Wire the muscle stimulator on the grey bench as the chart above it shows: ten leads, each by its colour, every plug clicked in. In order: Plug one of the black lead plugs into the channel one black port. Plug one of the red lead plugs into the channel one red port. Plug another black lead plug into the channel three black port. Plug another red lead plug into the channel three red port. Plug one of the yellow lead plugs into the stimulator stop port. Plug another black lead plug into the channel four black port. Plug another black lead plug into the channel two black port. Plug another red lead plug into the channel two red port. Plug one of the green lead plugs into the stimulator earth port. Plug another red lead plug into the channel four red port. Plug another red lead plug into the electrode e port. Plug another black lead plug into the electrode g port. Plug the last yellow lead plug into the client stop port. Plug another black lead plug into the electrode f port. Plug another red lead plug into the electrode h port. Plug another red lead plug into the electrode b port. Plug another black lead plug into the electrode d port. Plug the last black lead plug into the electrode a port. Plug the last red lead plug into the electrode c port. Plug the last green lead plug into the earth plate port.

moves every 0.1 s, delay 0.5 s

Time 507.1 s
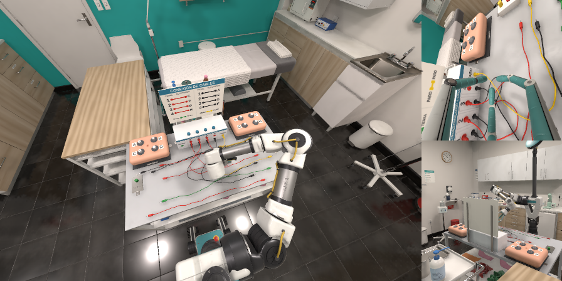C557 R527715361532565569472576441026t500481699i517510700m483510699e579622320

R556516482501527499500
R555518483501527499500
R554520484501526499500e528521490
R553523484500524499500e529521488
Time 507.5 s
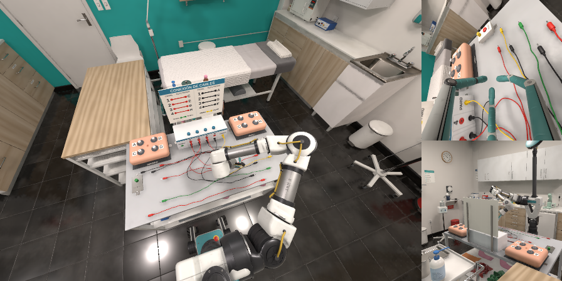C557 R547719354551565556456576451026t500481699i517510700m483510699e586626318

R551525485500521499500e530521486
R545525486500515500500e528521485
R538524488500510500500e529524484
R528519490e526523485
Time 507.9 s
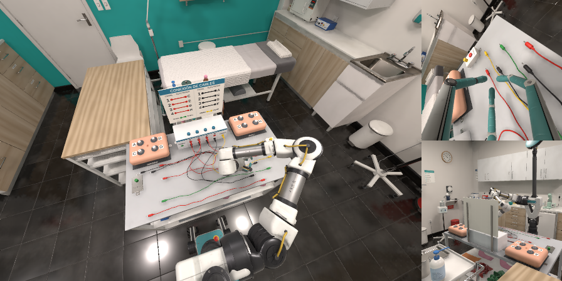C557 R566725348566565539444576467026t500481699i517510700m483510699e595633315

R519514492e521519488
Re513512492
hold
hold
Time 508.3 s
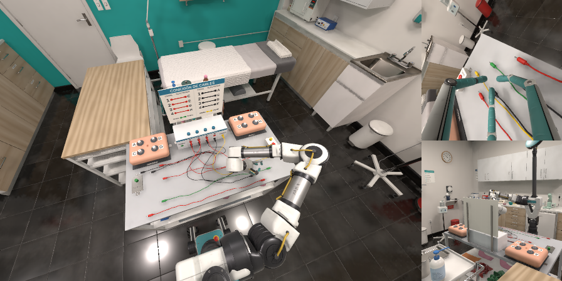C557 R582733343572565525439576478026t500481699i517510700m483510699e604639311

R500499499
hold
hold
Rt500497500i496497500m503498500
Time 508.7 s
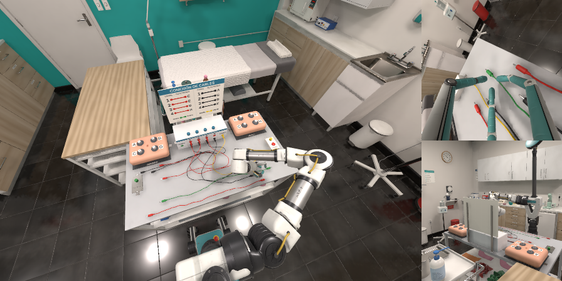C557 R587737341573565524439576480026t500481699i517510700m483510699e609644308

hold
Ri496497500m504498500
Rm503498500
hold
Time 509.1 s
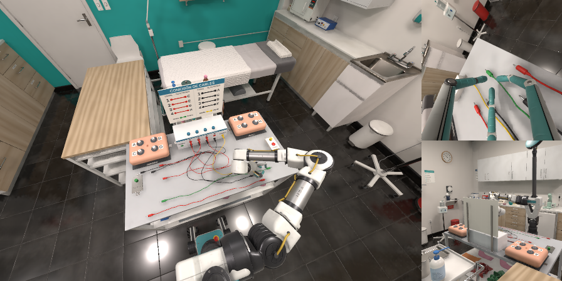C557 R587737341573565524439576480026t500481699i517510700m483510699e609644308

hold
hold
hold
hold
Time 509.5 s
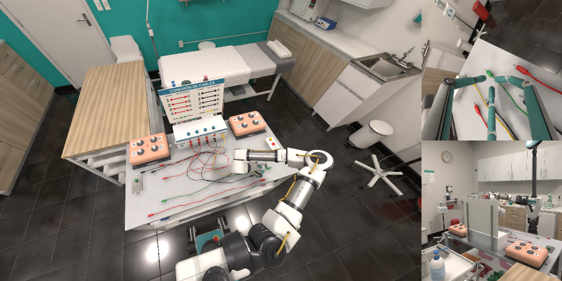C557 R587737341573565524439576480021t500478699i512507700m488507699e609644308

R503500500
R508503502
R516506504e516512486
R522508506501499500500e522518480
R523510506
R520510505e517517483
R513510503e511514489
R507509501e506512494
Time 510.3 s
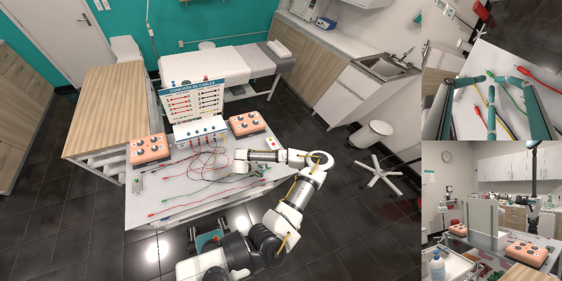C557 R589738342573565524439576480020t500478699i512507700m488507699e611645306

R503507500e503509497
R501506499e501506499
Re501503499
hold
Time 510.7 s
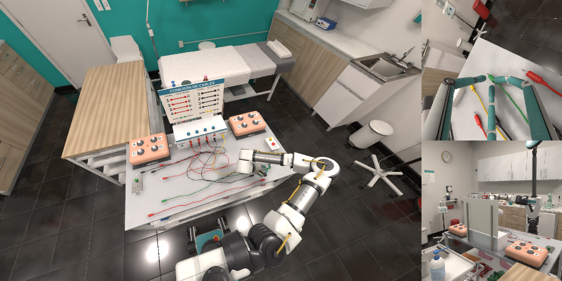C557 R596742344572565524439576479020t500478699i512507700m488507699e617651301

hold
Ri496498500m503499501
Ri496500501
Ri496500501m504500501
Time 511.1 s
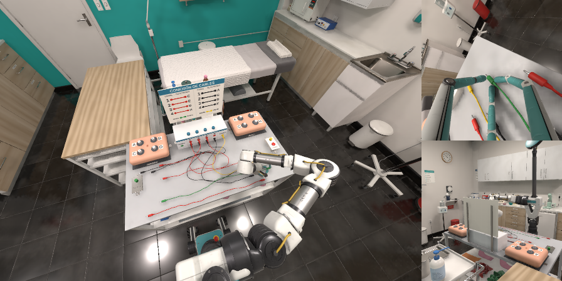C557 R597744344572564525439576480020t500478699i512506699m488506699e617652301

Ri496498500m504500501
Ri495498499m505500500
Ri493497498m507500499
Ri492497497m509499497
hold
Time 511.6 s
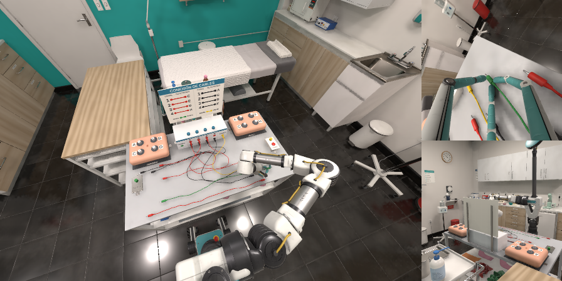C557 R597744344572564525439576480016t500478699i509505700m490505700e617652301

Ri492499497m509500497
Ri491500497
Ri491501497m509500497
hold
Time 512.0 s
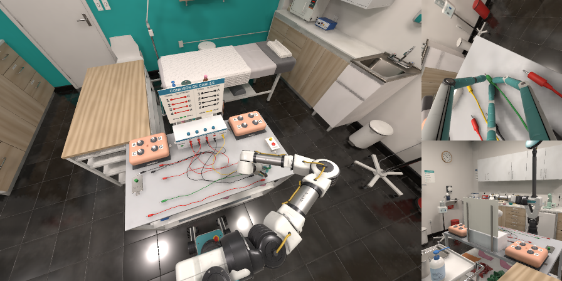C557 R597744344572564525439576480014t500478699i508504700m491504701e617652301

Rm508500497
hold
R499498499
R499496499
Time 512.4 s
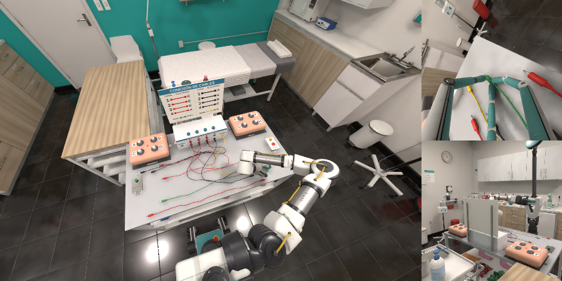C557 R597744344572564525439576480013t500478699i507503700m492504701e617652301

R496492502
R491485506
R481478513500498499500
R469471520500495499500
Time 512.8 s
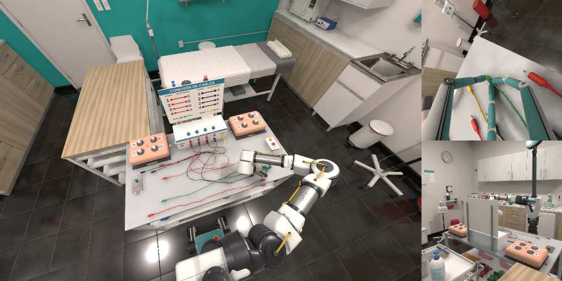C557 R597744344572564525439576480014t500478699i507504700m492505700e617652301

R464471522500492500500
R465475519500491500500
R474482512500492500500
hold
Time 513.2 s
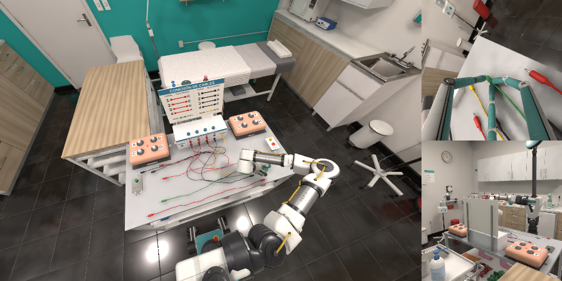C557 R594741346572564525439576479014t500478699i507504700m491506700e616651302

hold
hold
hold
R499498499
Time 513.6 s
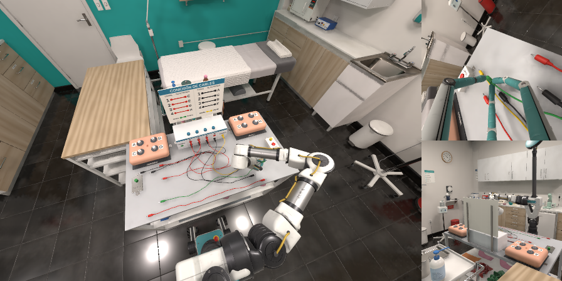C557 R584733353570564531441577474014t500478699i507504700m492506700e610647307

hold
R496497500500498500500
R489494502500496500500
R477489505500492500500
R462483508500487500500
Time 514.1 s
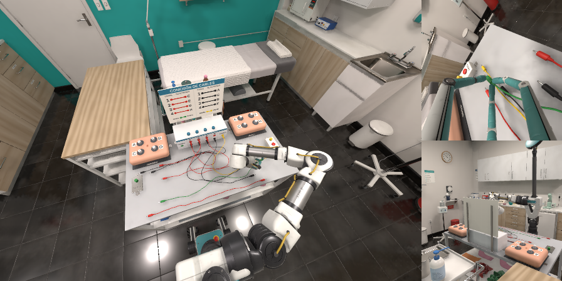C557 R582732354569564533442577472014t500478699i507504700m492506700e609646308

R449479511500482500500e476484516
R439477511500479500500e469480519
R434477511500477500500
R432479510500477500500
R431481508500477500500
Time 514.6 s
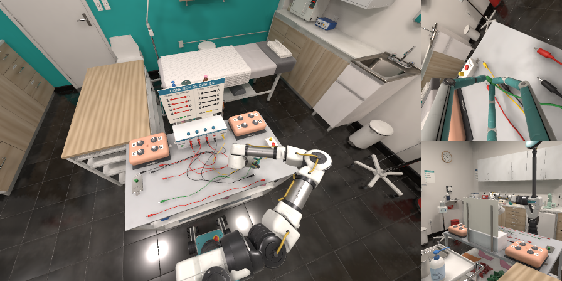C557 R576729356566564538444576468014t500478699i507504700m492506700e606644310

R430483507500477500500e465486516
R430485506500476500500e465487514
R429487505501476500500e465487513
R429489504501476501500e467490511
